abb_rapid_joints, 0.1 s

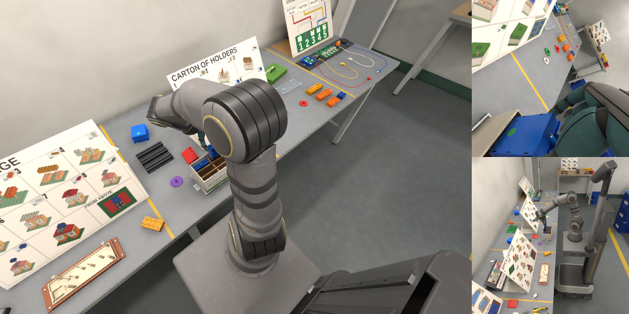R joints 25 9 27 118 -45 76 108, 366 -110 941, -25 -5 -97, 0 -100 6, 37, tips 12 5 104, 13 72 105, 5 37 58. Torso joints 505. Base. Head -40 55. Camera -5 112 1466, 44 -37 -82, -64 -77 0
MoveAbsJ [24.9,9.5,27.3,118.4,-45.2,76.4,108.5], vmax, fine, tool0;
g_MoveTo 37.0;
Set_thumb [12.2,5.0,104.0];
Set_index [12.9,72.4,105.0];
Set_middle [5.3,36.7,57.8];
Set_torso [504.7];
Set_base [0.0,0.0,0.0];
Set_head [-40.0,54.9];

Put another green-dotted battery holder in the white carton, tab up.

MoveAbsJ [26.0,11.4,28.9,119.2,-46.8,75.7,111.3], vmax, fine, tool0;
g_MoveTo 22.3;
Set_thumb [12.3,9.8,104.0];
Set_index [13.2,67.9,105.0];
Set_middle [5.3,36.6,57.4];
Set_base [0.1,-0.1,0.0];
